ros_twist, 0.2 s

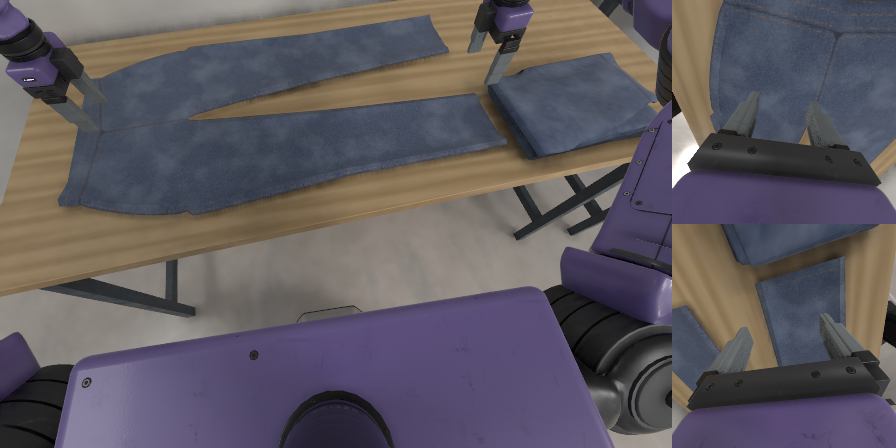R 624 -415 941, 0 -10 -99, -100 0 0, 94. L 601 403 942, 0 0 -100, 100 0 0, 66. Base. Head -9 66. Camera 110 -10 1346, 40 -6 -91, -15 -99 0

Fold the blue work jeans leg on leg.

right_twist: {linear: {x: 0.000, y: 0.000, z: 0.000}, angular: {x: 0.00, y: 0.00, z: 0.00}}
right_gripper: {position: 0.094}
left_twist: {linear: {x: 0.000, y: 0.000, z: 0.000}, angular: {x: 0.00, y: 0.00, z: 0.00}}
left_gripper: {position: 0.066}
cmd_vel: {linear: {x: 0.131, y: -0.006}, angular: {z: -0.51}}
head: {pan: 0.00, tilt: 0.00}
